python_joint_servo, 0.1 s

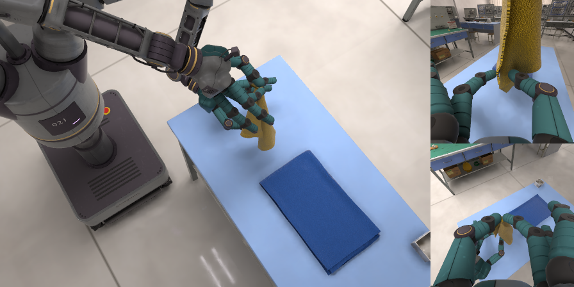R joints -60 54 -9 92 23 -1 61, 588 598 1249, 42 67 -62, 85 -53 0, 1, tips 0 -17 232, 37 128 230, 0 13 234, -37 128 230. L joints 72 59 11 127 -39 -86 61, 557 614 944, 90 40 -18, 40 -92 0, 30, tips 0 31 232, 37 -164 207, 0 -28 235, -37 -164 206. Torso joints 213. Camera 1093 176 2396, -34 17 -93, 54 84 -5
right.servo_j([-1.049, 0.934, -0.150, 1.610, 0.402, -0.023, 1.067])
right.gripper.move(0.001)
right.move_thumb(0.000, -0.017, 0.232)
right.move_index(0.037, 0.128, 0.230)
right.move_middle(0.000, 0.013, 0.234)
right.move_ring(-0.037, 0.128, 0.230)
left.servo_j([1.248, 1.031, 0.195, 2.217, -0.680, -1.506, 1.059])
left.gripper.move(0.030)
left.move_thumb(0.000, 0.031, 0.232)
left.move_index(0.037, -0.164, 0.207)
left.move_middle(0.000, -0.028, 0.235)
left.move_ring(-0.037, -0.164, 0.206)
torso.move(0.213)

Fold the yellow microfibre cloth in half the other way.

right.gripper.move(0.000)
right.move_thumb(0.000, -0.013, 0.230)
right.move_middle(0.000, 0.006, 0.232)
left.servo_j([1.247, 1.036, 0.195, 2.219, -0.679, -1.512, 1.053])
left.gripper.move(0.021)
left.move_thumb(0.000, 0.026, 0.232)
left.move_middle(0.000, -0.023, 0.235)
left.move_ring(-0.037, -0.164, 0.207)
